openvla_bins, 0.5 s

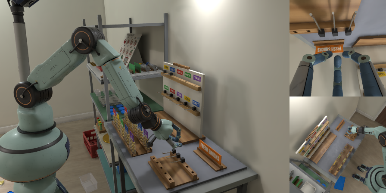R 155 197 998, 70 51 50, -1 -69 72, 22, tips 0 -25 147, 20 11 147, 8 -5 130. Base. Camera 636, -4 -95 -31

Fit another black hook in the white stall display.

129 156 103 127 129 129 39 128 128 128 128 128 128 128 128 128 128 128 128
